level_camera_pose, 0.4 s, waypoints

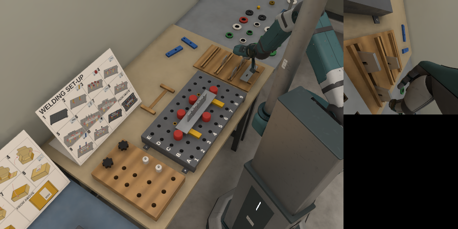R 360 1147 1222, 33 81 49, -83 0 56, 16, tips 15 25 124, 15 69 125, 6 43 74. Base. Camera 2050, 0 80 60, 100 0 0
R590787556533581549417500556016t500500500i500500500m500500500 B500500500

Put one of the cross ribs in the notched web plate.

R590787556533581549417500556006t501509499i501490499m500500499
